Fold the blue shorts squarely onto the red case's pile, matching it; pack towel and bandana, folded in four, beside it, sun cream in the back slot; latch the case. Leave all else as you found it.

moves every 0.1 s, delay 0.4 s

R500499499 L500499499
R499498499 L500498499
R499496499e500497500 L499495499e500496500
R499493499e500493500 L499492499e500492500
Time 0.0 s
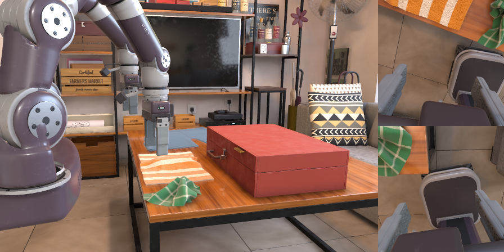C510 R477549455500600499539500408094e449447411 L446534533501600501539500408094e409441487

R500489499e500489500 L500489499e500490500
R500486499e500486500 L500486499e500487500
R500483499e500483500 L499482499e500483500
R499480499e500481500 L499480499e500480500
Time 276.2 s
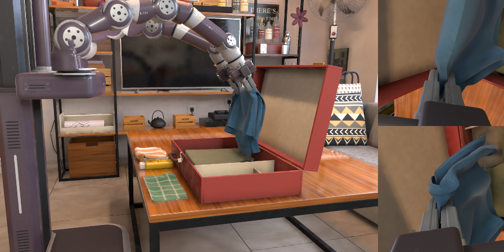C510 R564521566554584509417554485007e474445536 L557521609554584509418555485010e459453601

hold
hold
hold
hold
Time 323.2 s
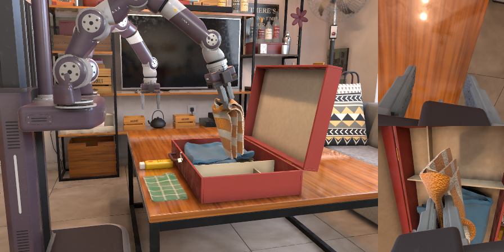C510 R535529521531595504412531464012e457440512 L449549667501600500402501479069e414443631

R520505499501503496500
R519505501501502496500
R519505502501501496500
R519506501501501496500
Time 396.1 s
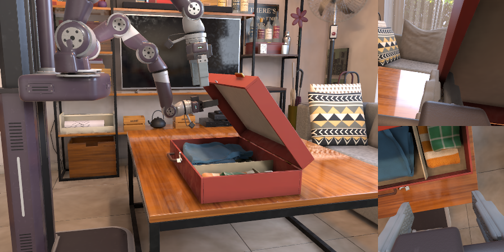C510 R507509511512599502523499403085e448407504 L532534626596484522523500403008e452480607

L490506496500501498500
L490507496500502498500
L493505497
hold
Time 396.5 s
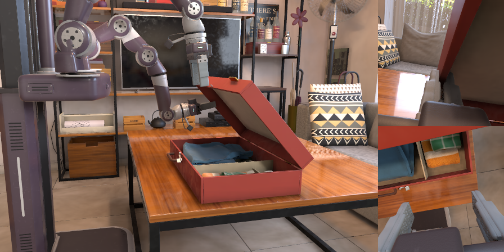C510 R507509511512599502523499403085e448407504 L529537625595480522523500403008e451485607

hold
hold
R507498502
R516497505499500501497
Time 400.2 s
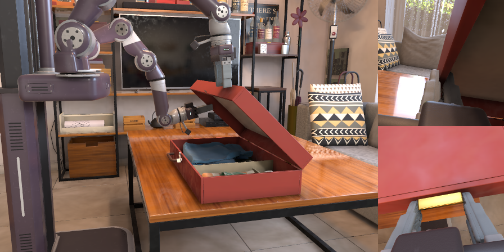C510 R527511517508600501523499403060e464417507 L526540625595477522523501403007e450488607

hold
hold
L499499498499502500510
L499499498499502500504
L499499499500501500505
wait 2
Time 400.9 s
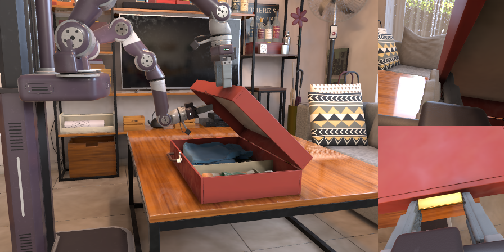C510 R527511517508600501523500403060e464417507 L526540625595477522523500403010e450488607

hold
L499499500500500500511
hold
hold
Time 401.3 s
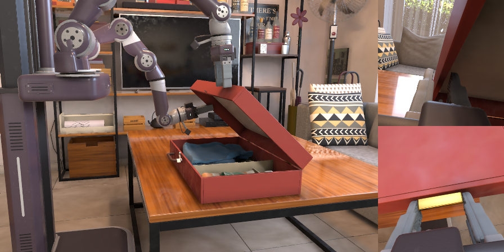C510 R527511517508600501523500403060e464417507 L526540624595477521522500402022e450488607

L500498499
L496499498500500501500
L488499496500500502500
L482500495499500503500
L481500496499500503500
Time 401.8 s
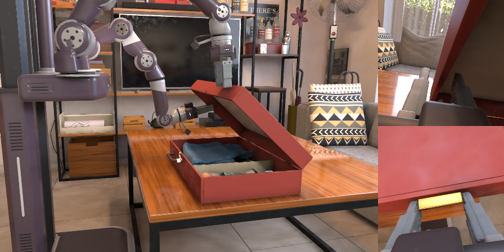C510 R527511517508600501523500403060e464417507 L526540625595477521522500402033e450488607

L482500496500500502500
L482500495500500502500
L481500495499500502500
L481500496499500502500
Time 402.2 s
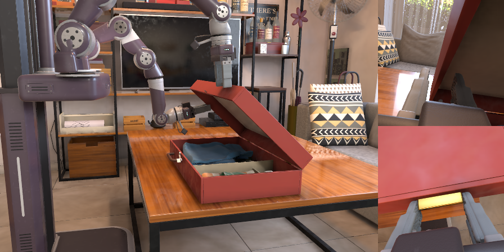C510 R527511517508600501523499403060e464417507 L522540624596480521522500402033e449485607

L480500495499500504500
L477501493499500507500
L475502492498500509497
L475502492498500510500
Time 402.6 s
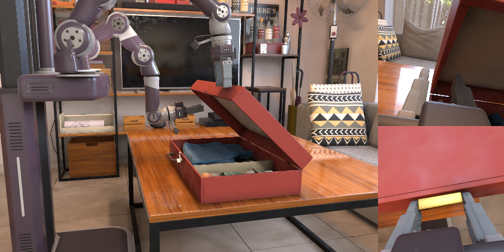C510 R527511517508600501523499403060e464417507 L514540622596485521521500402033e447482607

L475502492498500510500
L475502492498500510500
L476505490498500510497
Re499500500 L479509489498500510500e505493496
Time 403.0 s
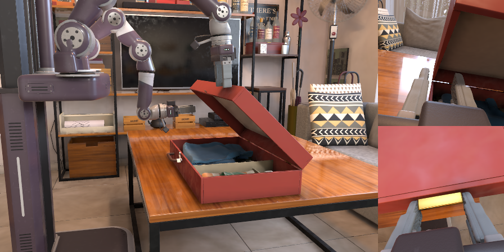C510 R527511517507600501523499403060e464417507 L504542619598495521521500402031e444476606

L480512488498500509497e507496495
Re501500500 L481513487497500509500e504497492
L480513487497500510500
L480513487498500510500
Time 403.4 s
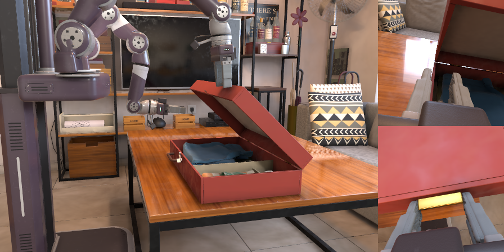C510 R527511517507600501523499403060e464417507 L493543616597511521521500402027e442469605

L480512487498500510495
L480513487498500510500
L484510490499500508500
L492504495
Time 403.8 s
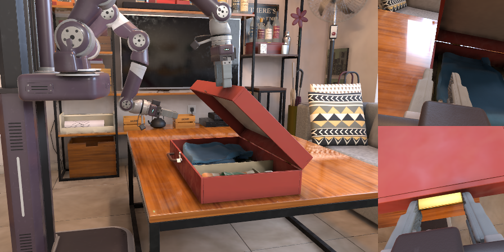C510 R527511517507600501523499403060e464417507 L484549611594527521521500402024e444467602

hold
hold
hold
hold
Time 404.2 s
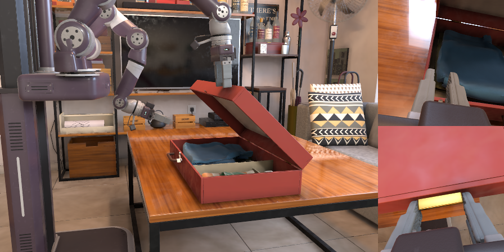C510 R527511517507600501523499403060e465417507 L476555606589540520522500402019e444466596

L500499499
L501499499
hold
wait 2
R498501498500501498500 L495509494499500502497
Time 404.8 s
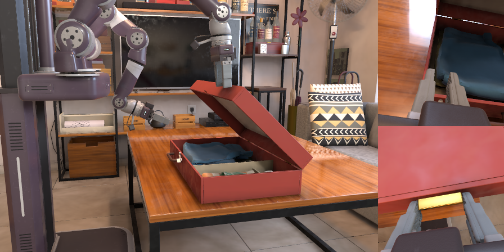C510 R527511517507600501523500403060e464417507 L476555605589541520521500402019e444466596

R495503497500501497500 L491518489498500505494
R494504497500501497500 L489521487499500506500
R495504497500501497500 L489521488499500506496
R494504497 L490521488499500506500
R495504497500501498500 L491521489499500506500
